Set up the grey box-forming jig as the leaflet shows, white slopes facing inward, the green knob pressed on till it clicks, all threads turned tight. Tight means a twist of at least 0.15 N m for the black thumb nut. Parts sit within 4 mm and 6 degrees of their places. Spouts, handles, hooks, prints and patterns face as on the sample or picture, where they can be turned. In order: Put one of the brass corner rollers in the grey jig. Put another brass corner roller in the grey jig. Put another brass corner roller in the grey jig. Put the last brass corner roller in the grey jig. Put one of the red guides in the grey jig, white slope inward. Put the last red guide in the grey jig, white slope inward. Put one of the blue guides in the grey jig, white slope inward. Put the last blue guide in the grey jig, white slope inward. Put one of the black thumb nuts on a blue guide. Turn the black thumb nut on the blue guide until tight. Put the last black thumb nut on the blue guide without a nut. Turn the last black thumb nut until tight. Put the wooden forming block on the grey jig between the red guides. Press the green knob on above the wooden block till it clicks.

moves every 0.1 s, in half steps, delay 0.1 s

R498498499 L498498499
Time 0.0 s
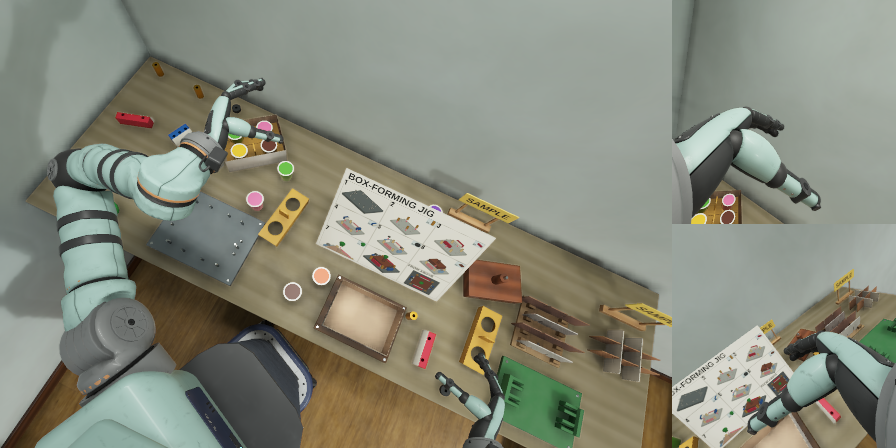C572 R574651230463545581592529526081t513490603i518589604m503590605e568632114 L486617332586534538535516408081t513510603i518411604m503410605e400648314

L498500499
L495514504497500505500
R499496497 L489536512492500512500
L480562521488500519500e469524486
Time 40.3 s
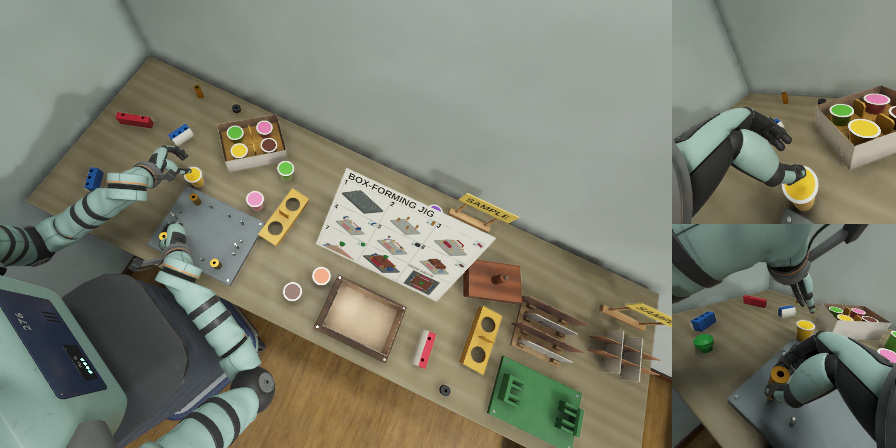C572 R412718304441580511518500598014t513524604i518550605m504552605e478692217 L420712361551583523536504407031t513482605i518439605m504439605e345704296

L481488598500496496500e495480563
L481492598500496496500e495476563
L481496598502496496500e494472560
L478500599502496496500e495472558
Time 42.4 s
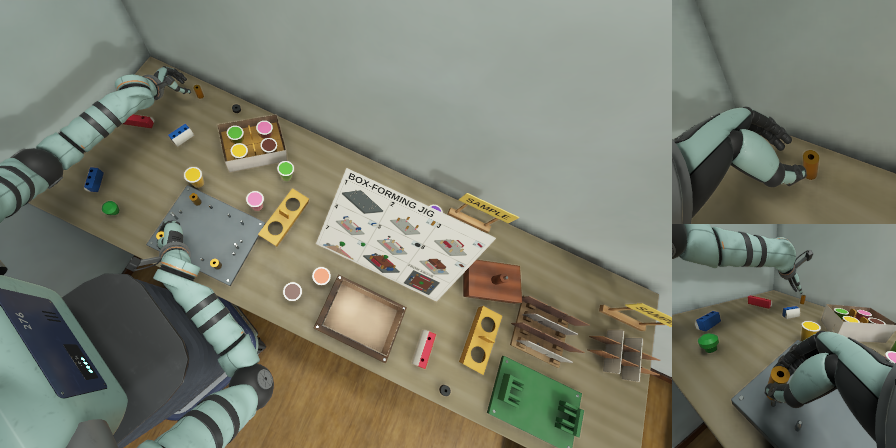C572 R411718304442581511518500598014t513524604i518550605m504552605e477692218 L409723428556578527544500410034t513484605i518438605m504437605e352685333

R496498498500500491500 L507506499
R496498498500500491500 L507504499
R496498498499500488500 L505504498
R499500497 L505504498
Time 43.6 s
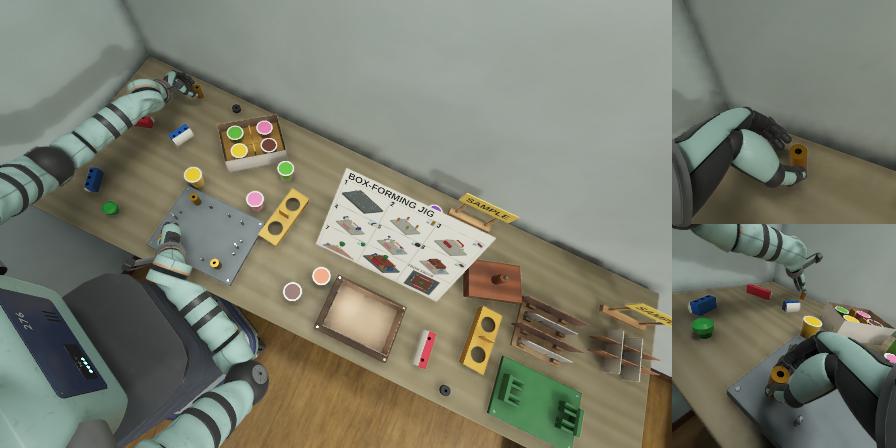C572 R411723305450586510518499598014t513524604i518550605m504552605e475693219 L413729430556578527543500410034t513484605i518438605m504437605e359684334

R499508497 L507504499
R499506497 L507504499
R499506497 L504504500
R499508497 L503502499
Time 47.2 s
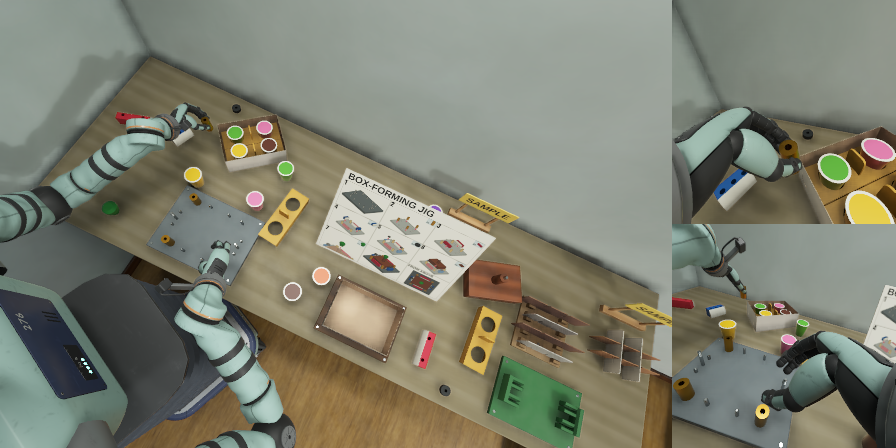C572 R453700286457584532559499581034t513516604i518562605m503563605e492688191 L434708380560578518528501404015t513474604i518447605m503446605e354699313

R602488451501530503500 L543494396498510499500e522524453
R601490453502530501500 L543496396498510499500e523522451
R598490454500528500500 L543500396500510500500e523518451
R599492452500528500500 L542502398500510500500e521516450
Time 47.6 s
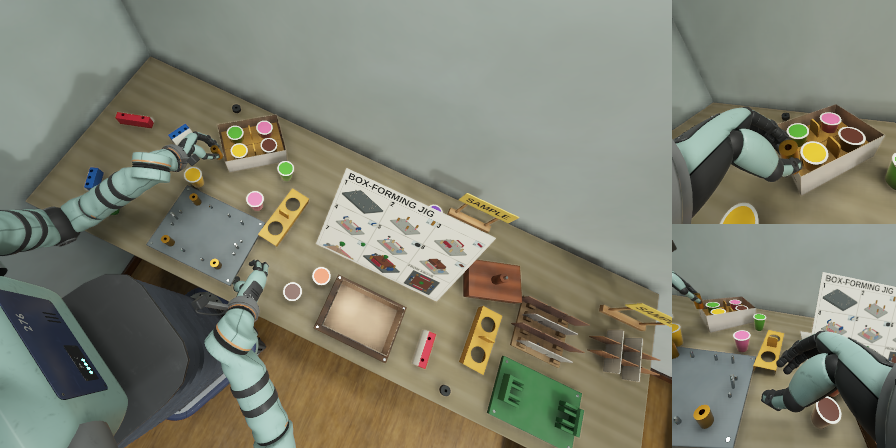C572 R475698276464583542575500566034t513516604i518562605m503563605e496681173 L444708357561578514521500402015t513474604i518447605m503446605e358704302

R601496453502528501500 L541504399500510500500e519512456
R600498455502528501500 L541510399500510500500e510508476
R598498454502530501500 L540516401498510499500i499511496m501506497e505502494
R596500453502530501500 L534524407498508499500e506502497
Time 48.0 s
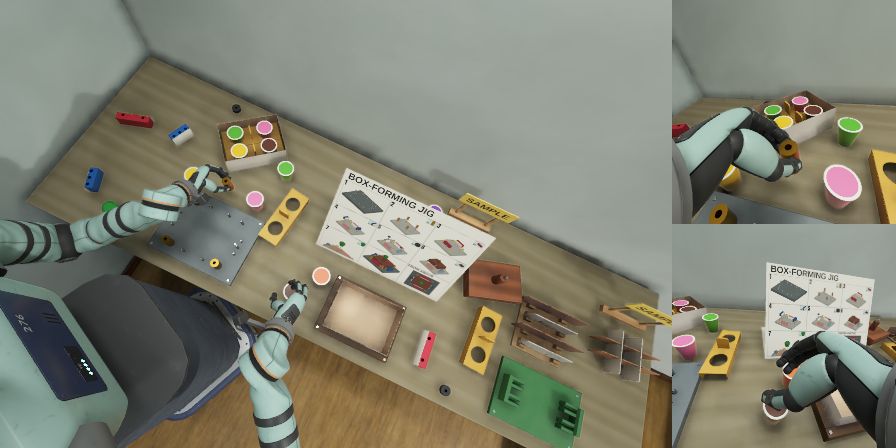C572 R498697266472582550587500549034t513516604i518562605m503563605e497673159 L453711335562578509514501401015t513474604i518447605m503446605e361706296

R595500455503528499500 L532530417498508499500e508502493
R597502456503528499500 L524530436500508500500e506500497
R598506454501528498500 L515522458500506500500e503498506
R597508456500530500500 L507514479e501496512
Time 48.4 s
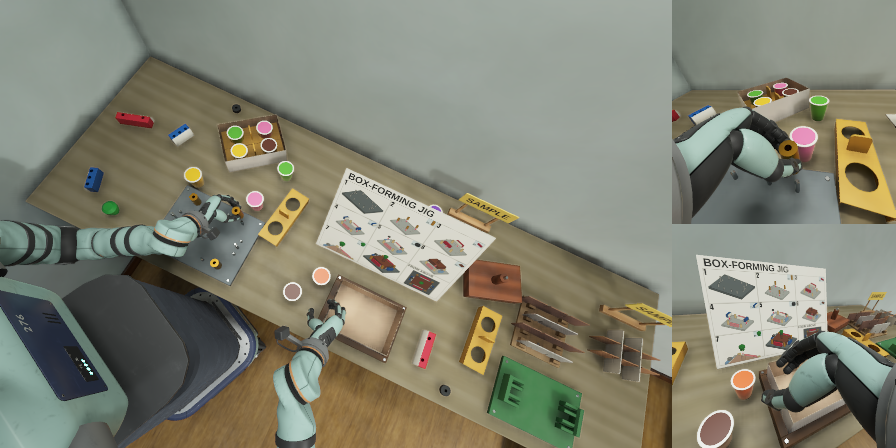C572 R520698255483581556596500529034t513516604i518562605m503563605e495667150 L458717320563578507510501400015t513474604i517447605m504447605e362706295

R595510457502530501500
R595510457503528499500
R595514457501528498500e500496496
R595518457501530498500
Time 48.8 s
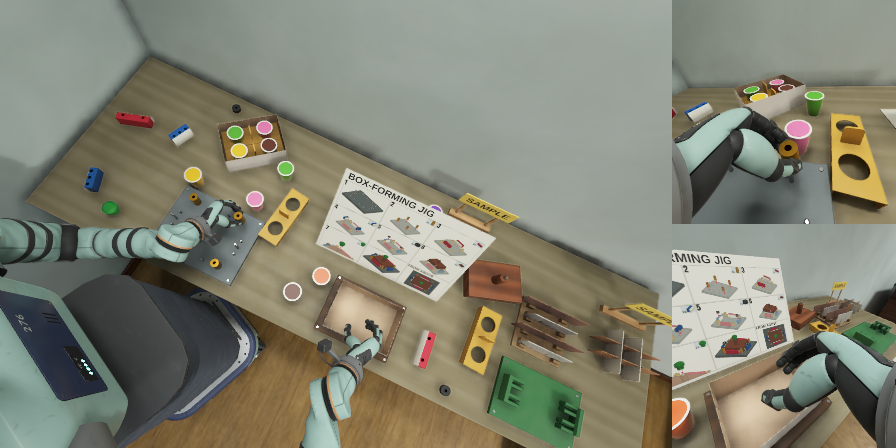C572 R542701245495580559600500508034t513516604i518562605m503563605e495665148 L459718319563578506509500400015t513474604i517447605m504447605e362706296

R595520457503530499500
R592526457503528499500
R591532459501528498500
R588538460501530498500
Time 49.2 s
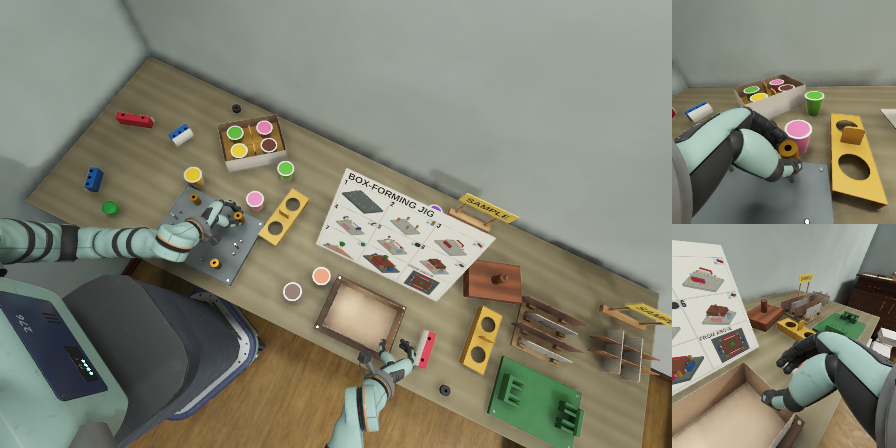C572 R564708236508579561599500487034t513516604i518562605m503563605e495668150 L459718319563578506509500400015t513474604i517447605m504447605e362706296

R585546463501530498500
R575554469501528498500
R560562475501526498500e504532549
R543556482501522498500
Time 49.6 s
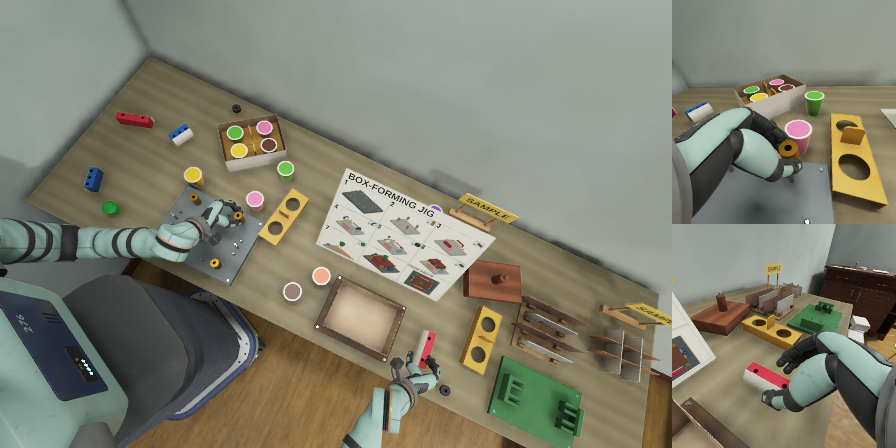C572 R581720228520578559594500467034t513516604i518562605m503563605e496674159 L459718319563578506509500400015t513474604i517447605m504447605e362706296

R522540491501516498500
R507524499
R499508502
hold
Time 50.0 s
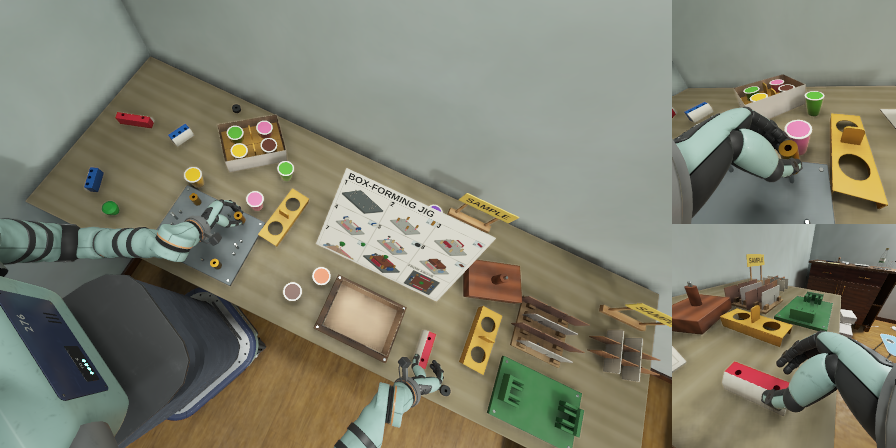C572 R585726226525578558592500460034t513516604i518562605m503563605e496677164 L459718319563578506509500400015t513474604i517447605m504447605e362706296

hold
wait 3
R496494503 L496498500
L495498502
R497494501500502500500
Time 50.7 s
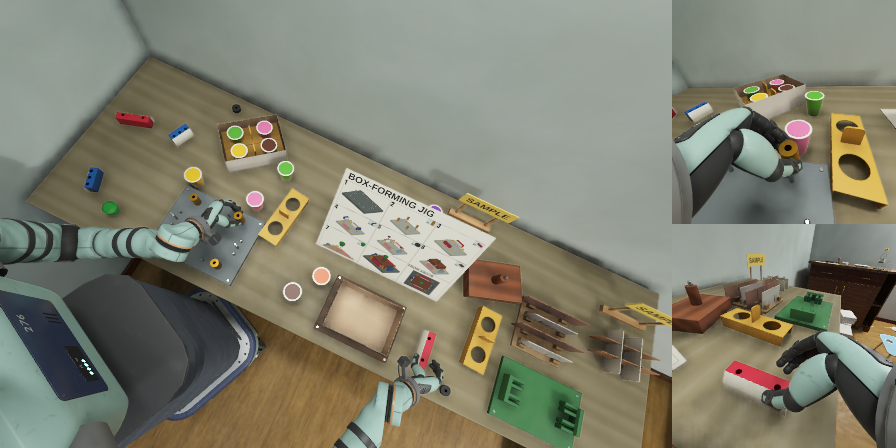C572 R585726226525578558592500460034t513516604i518562605m503563605e496678164 L459718319563578506509500400015t513474604i517447605m504447605e361706296

R497496501
hold
Rt500497500i500503500m500502500
R499500502t500496500i500504500m500504500 L498498499498500504500
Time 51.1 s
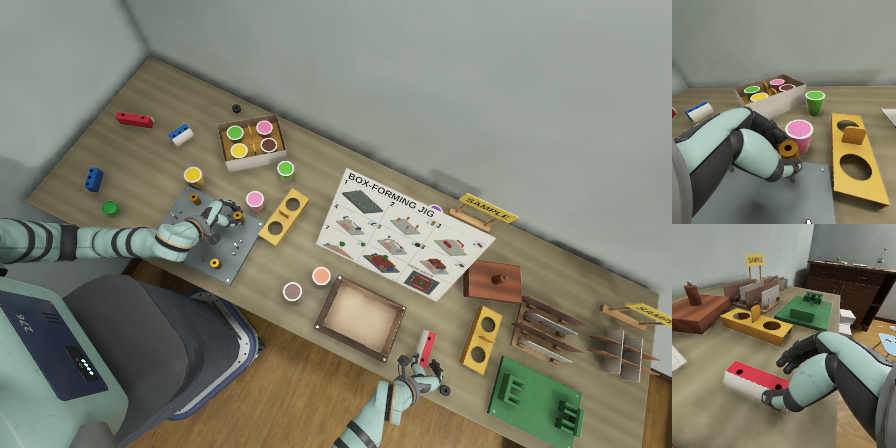C572 R585726227525578557591500460035t513516604i518563605m503563605e496678165 L458718320563578506509500400015t513474604i517447605m504447605e361706296

R500504504 L500498500497500505500
R499504506 L500498500499502506500
R501504507 L498500499498502508500
R501504507 L498500499498500508500i500510497m500505498
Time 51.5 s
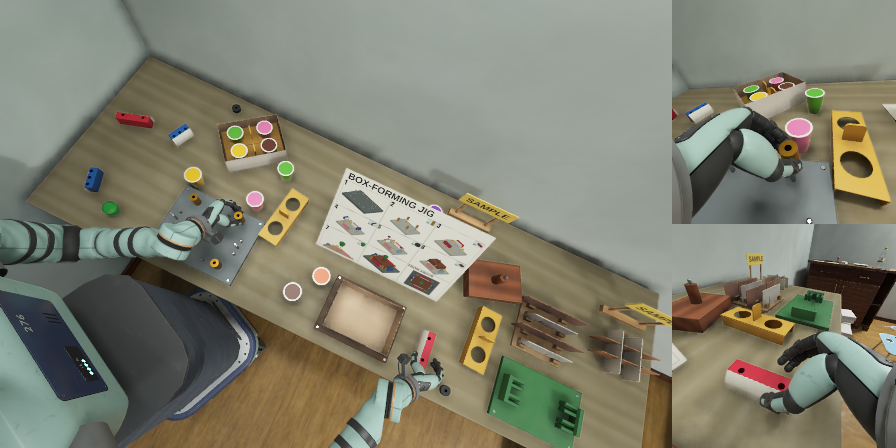C572 R586728228525578557591500460041t512513604i518566605m503566605e496679167 L459719319559581504508499400015t513474604i517447605m504447605e363706295

R499504506 L500500500499500506500
R499504506 L500502500498500504500
R501504507 L497504501
R501504507 L497506501
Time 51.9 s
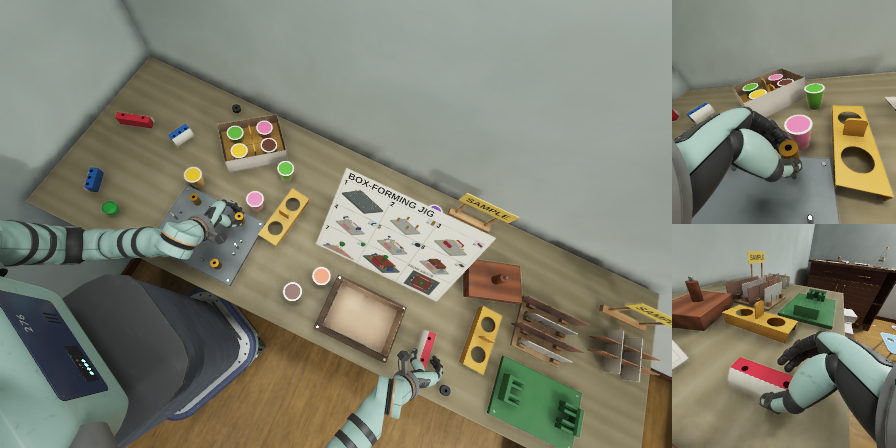C572 R586730229525578557591500460041t512512604i518566605m503566605e496679169 L459720319556583503508499400015t513474604i518447605m504447605e365706294

R499504506 L497508501
R499504506 L497508501
R499504506 L496508500
R500504504 L496510498
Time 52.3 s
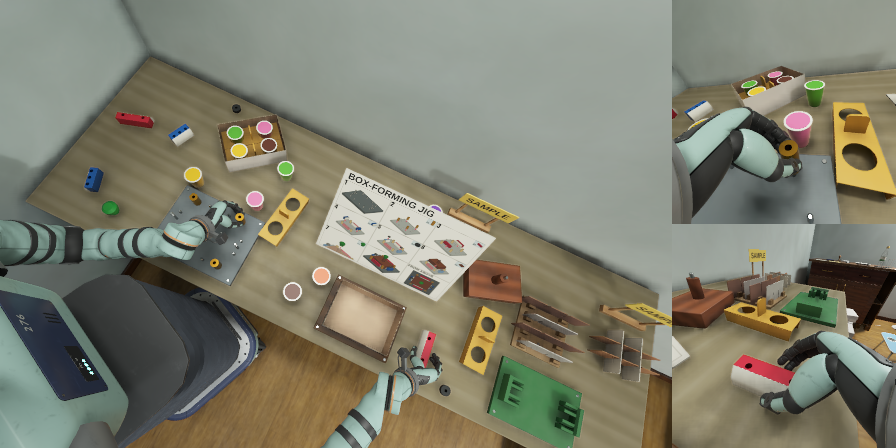C572 R587732231525578558591500460041t512512604i518566605m503566605e496680171 L459722320556583504508499400015t513474604i518447605m504447605e364706295

R502504505 L498510499e498498508
R501504507 L497508501e500498509
R499504506 L497508501e499498506
R499504506 L497508501
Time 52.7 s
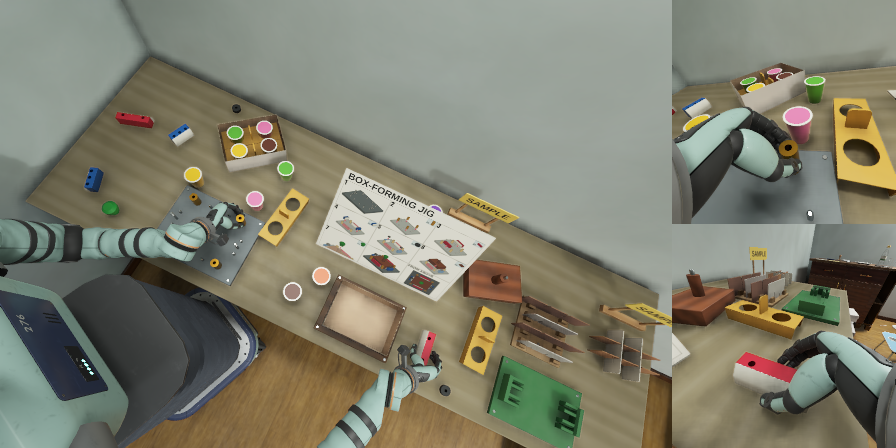C572 R587733232525578558591500460041t512512604i518566605m503566605e497680174 L459725320556583504508499400015t513474604i518447605m504447605e363706296

R499504506 L498506499
R500502504 L498508499
L497508501
L497504501
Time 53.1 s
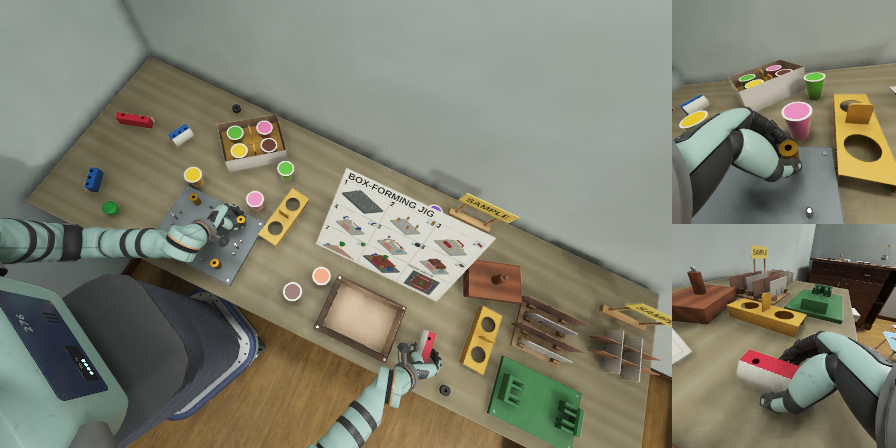C572 R588735233525578557591500460041t512512604i518566605m503566605e497681176 L459728320556583504508499400015t512474604i518447605m504446605e363706296

hold
hold
Rt500505500i500497500m500497500 L497500501t502489497i500507498m500504499
Rt500506500i500495500m500495500 Lt500497499i500502499m500501499
Rt500506500m500495500 Lt500501500i500499500m500499500
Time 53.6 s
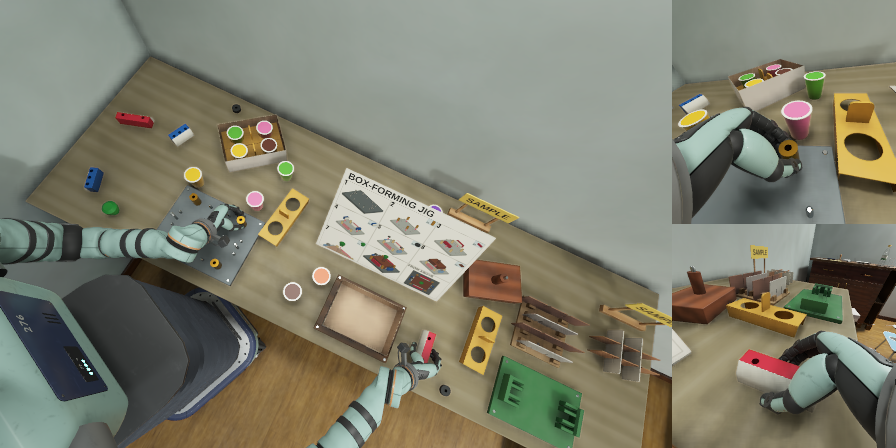C572 R588735233525578557591500460038t513515604i518565605m503565605e497681176 L459728320556583504508499400015t513474605i518447605m504447605e363706296

Rt500505500i500495500m500495500 Lt499501500i500498500m500498500
Rt500504500i500496500m500495500 Lt500501500i500498500m500498500
Rt500504500i500496500m500495500 L498498499t500502500i500497500m500497500
Rt500501500i499500500m500499500 Lt500507500i500494500m500494500
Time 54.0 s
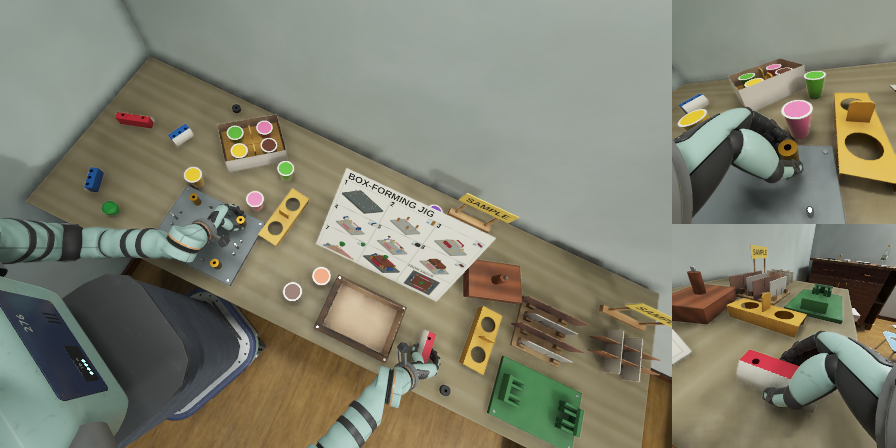C572 R588735233525578557591500460028t513519605i518560605m503560605e497681176 L459728320556583504508499400019t513476605i518445605m504444605e363706296

Rt501509498i500496499m500498499 Lt500507500i500493501m500493501
Rt501517495i500491497m500496498 Li500495500m500496501
Rt502520494i500488497m500494498 Lm500498500
Rm500493498
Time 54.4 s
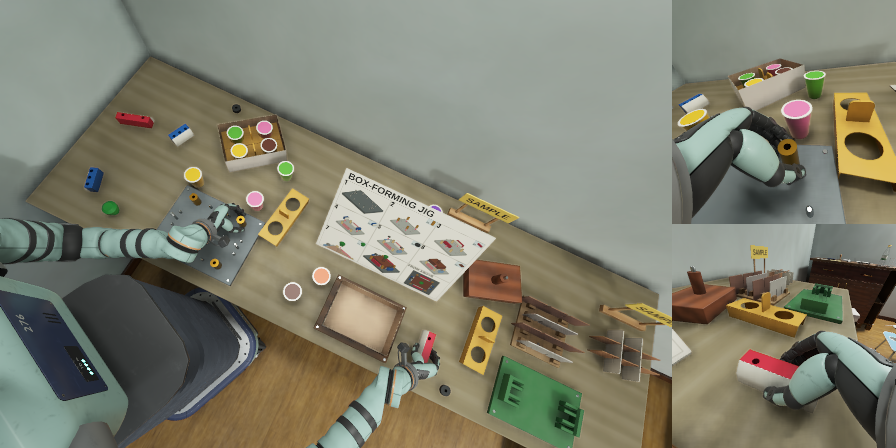C572 R588735233525578557591500460025t513521604i518559605m503559605e497681176 L459728319556583504508499400032t513483605i518438605m503438605e363706296

Rt502519494i499487497m500492498
R496494500 L497496501
R496488500 L497490501
R497478501500498500500 L497484501
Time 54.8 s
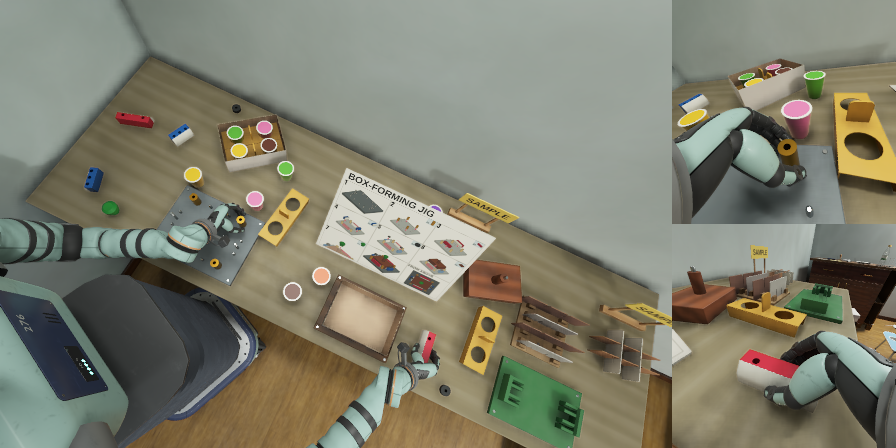C572 R588734233525578557591500460025t513521604i517558605m503559605e497681175 L459728320556583503508499400033t513483605i518438605m503438605e363706296

R492456503500494500500 L495474502502500501500
R485434508500488500500 L489464508501500503500
R473416518501482498500e512466455 L476460521500502509500e503498506
R459408526501478498500 L462460539498502517500e500498513
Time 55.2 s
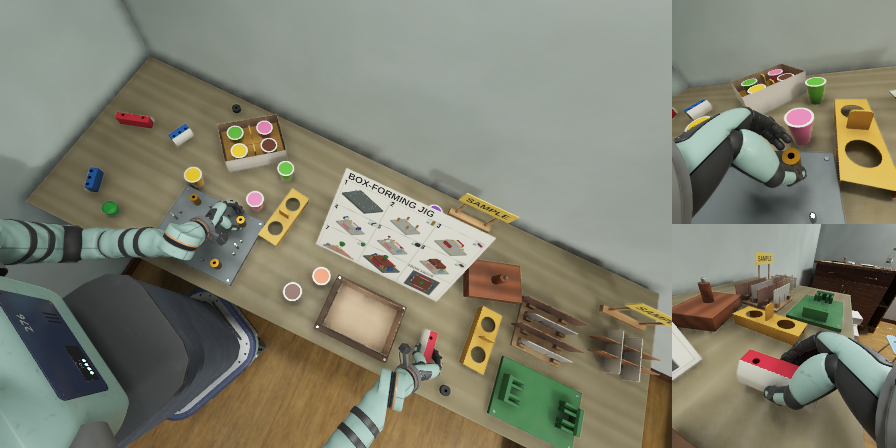C572 R586724234522578559594500465025t513522604i517558605m503559605e498676168 L457722321554584503508499400033t513483605i518438605m503438605e363706296

R444414534500476500500 L446466557499504524500e495496518
R433420542500476500500 L432470571498504530500e493494521
R425428549500474500500 L426476577499504533500e492492525
R419438553501474503500 L426480577499504533500e492492528
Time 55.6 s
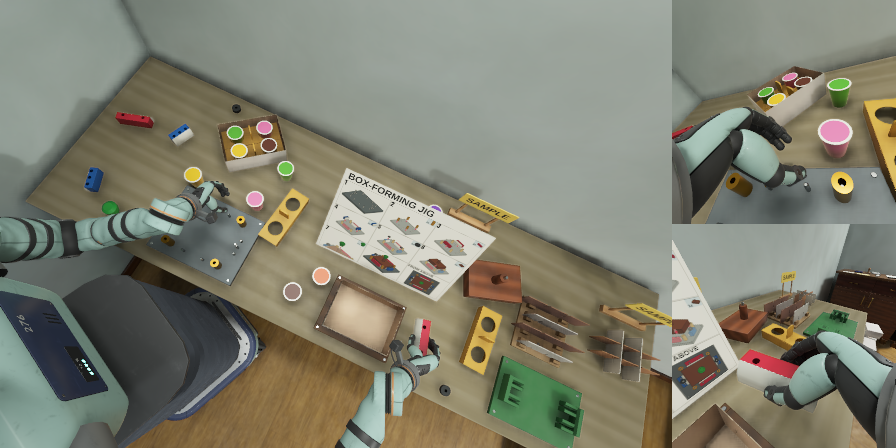C572 R573706242512578562598499482025t513522604i517558605m503559605e500669160 L445715334537593501505499400033t513483605i518438605m503438605e361705300

R415448555501474503500 L425484576499504533500e491490531
R412454556500474500500 L425488576500506534500e488488537
R412460558500474500500 L426492577500506534500e484484539
R409464559502474501500 L426496579500504534500e481482542
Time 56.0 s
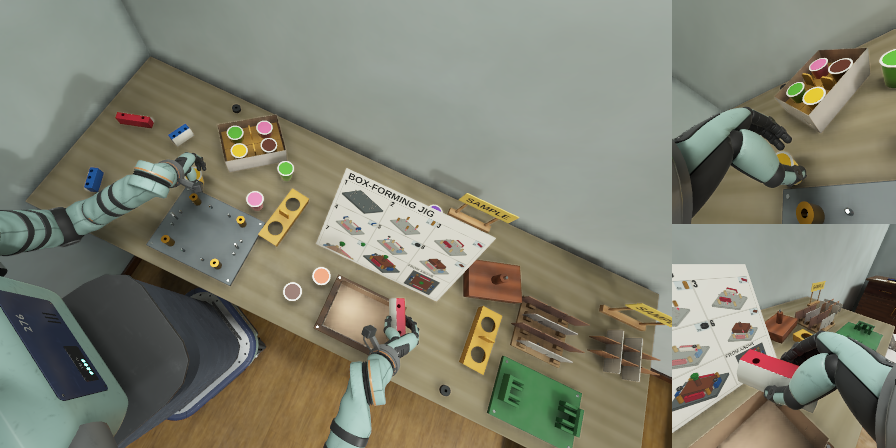C572 R555696255500578562600499501025t513522604i517558605m503559605e501667159 L428713351512599499501499400033t513483605i518438605m503438605e358702308

R408470560502474501500 L426500579501504532500e473478544
R406474560502474501500 L425504576501504532500e467474546
R406478560502474501500t501519494 L426506574501506532500e464468547
R408482560500476500500 L426508574503506533500e462464548
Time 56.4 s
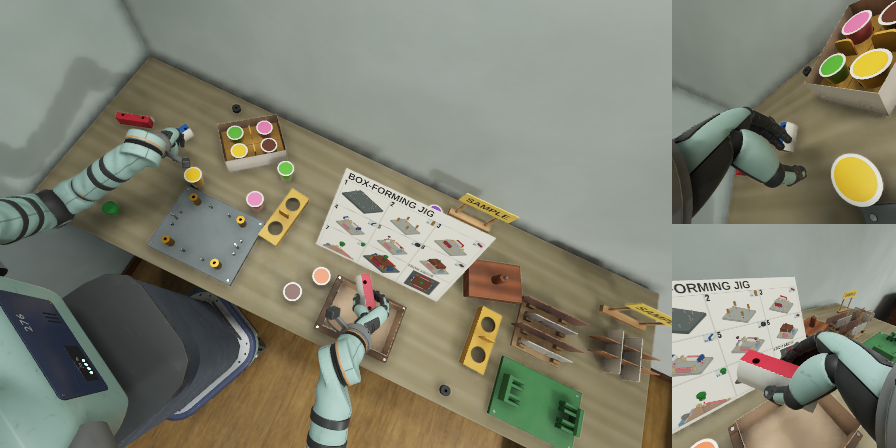C572 R535691268488578562598500520025t513522604i517558605m503559605e502669164 L411714369487599499497499400033t513483605i518438605m503438605e351696318

R405488561499476502500 L426514574503504533500e462460548
R406490560501474503500 L427518575503504533500e464458544
R406494560502474501500 L428522573503506533500e468456540
R406496560500476500500 L430528570502506530500e474458536
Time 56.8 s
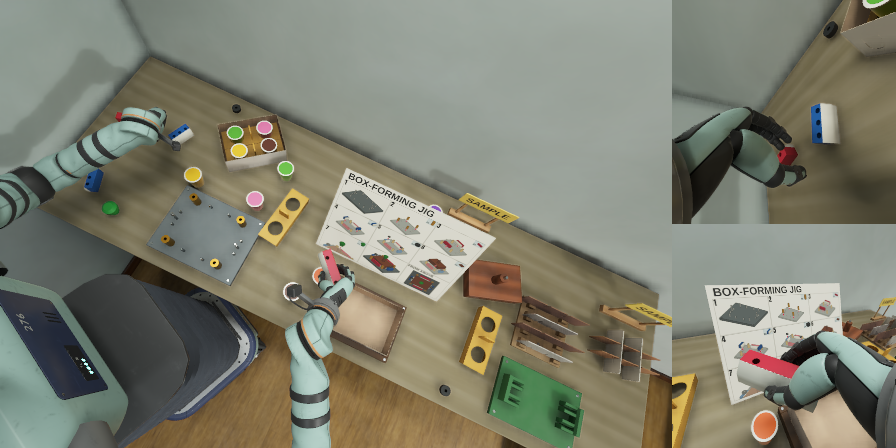C572 R514689281476578558593500538025t513522604i517558605m503559605e503673176 L394718386462593502493500400033t513483605i518438605m503438605e343687328

R407500558500476500500 L435530565503504529500e482464531
R407504558502474501500 L444530556504504527500e492470525
R409508559502474501500 L460522538503504520500
R410510557500476500500 L476512519502504510500
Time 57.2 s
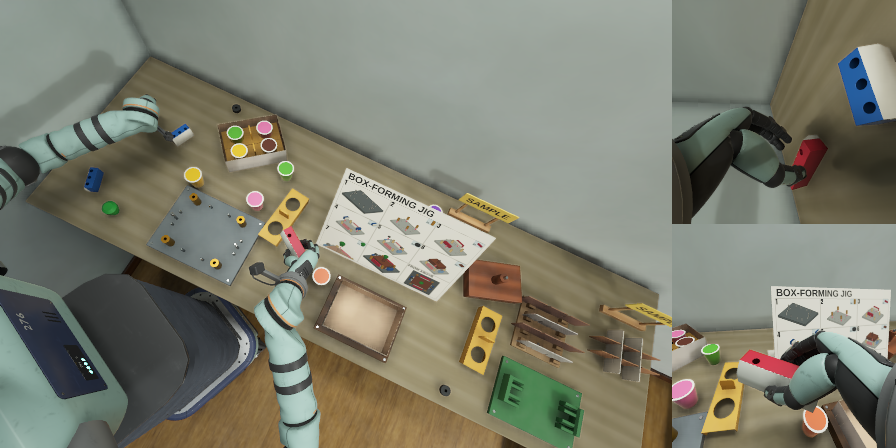C572 R493690295466578553584500554025t513522604i517558605m503559605e501678190 L381725400443582505490500400033t513483605i518438605m503438605e341681333

R411514555500476500500 L490504506500502504500
R411520555500476500500
R412524556502476501500
R413530554502476501500 L501496498
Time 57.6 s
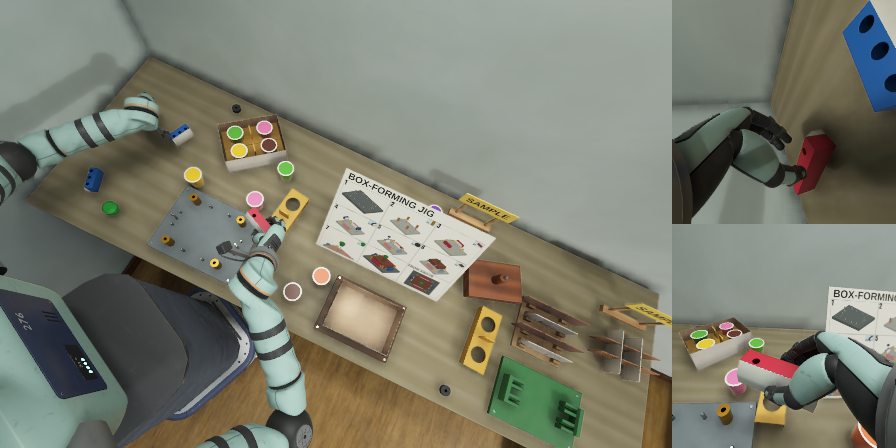C572 R473695308457578545573500569025t513522604i517558605m503559605e495682205 L378726402441580506489499401033t513483605i518438605m503438605e341680334

R416538553500476500500
R420544551500476500500
R426554547502476501500e472504551
R434566540502476501500
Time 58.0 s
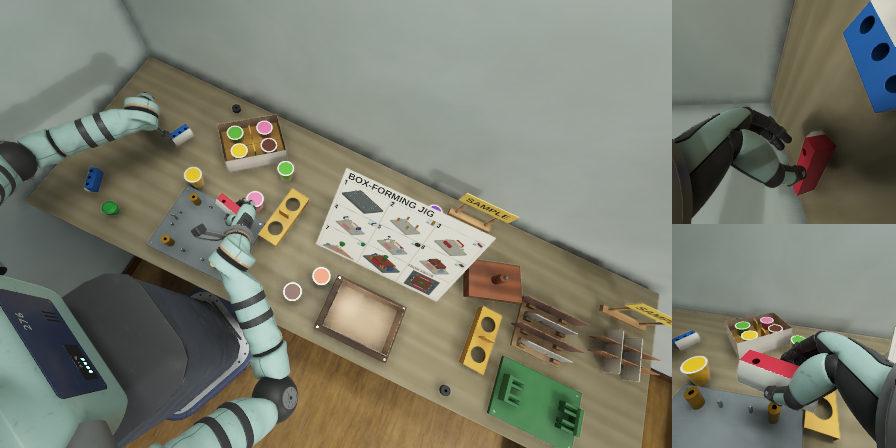C572 R454704320449578536559500581025t513522604i517558605m503559605e488684218 L379726402441580506489499401033t513483605i518438605m503438605e341680334

R448570531502478501500
R462568525502480501500
R478554516500486500500
R491532504500492500500
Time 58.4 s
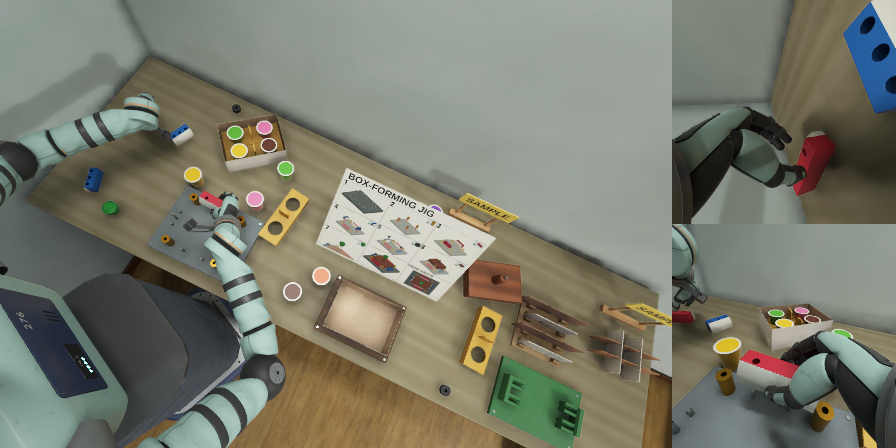C572 R443720328444578528544500590025t513522604i517558605m503559605e483684225 L379726402441580506489499401033t513483605i518438605m503438605e341681334

R498514499t500519494m501492497
hold
hold
hold
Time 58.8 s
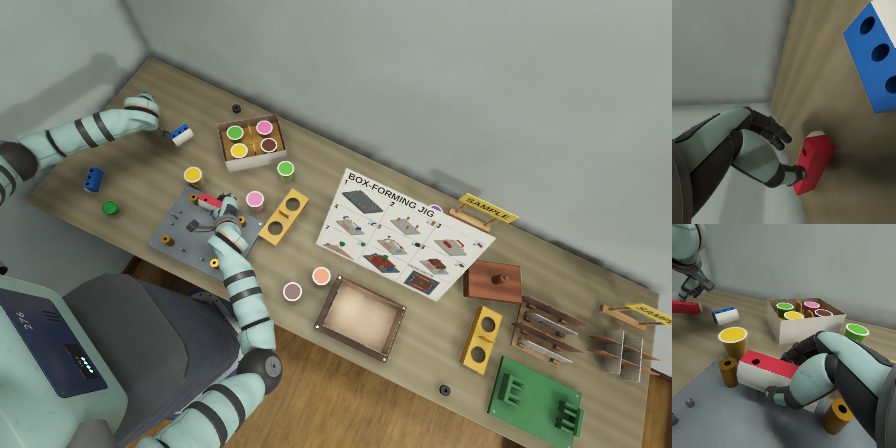C572 R443723328443578526542500591025t511522604i517558605m504559605e482684225 L379726402441580506489499401033t513483605i518438605m503438605e341681334

hold
hold
R503498495 L500494496
L501494494
hold
